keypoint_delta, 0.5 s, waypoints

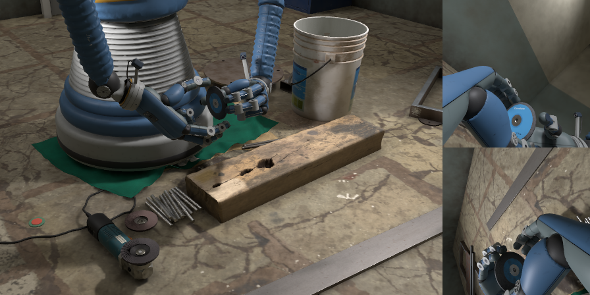R -19 624 1361, 79 0 61, 37 80 -48, 111, tips 27 7 198, 41 144 200, 11 143 199, -18 65 107. L 4 623 1382, -79 0 -61, -59 26 76, 93, tips 27 -15 198, 42 -134 200, 11 -134 200, -18 -68 91. Camera 976, 1 49 87, 100 -1 0

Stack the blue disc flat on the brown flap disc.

R505500504507514492493485509t500512500i500489500m500488500r500500500 L500500500508496489491503511t501488500i500508500m500506499r500500500
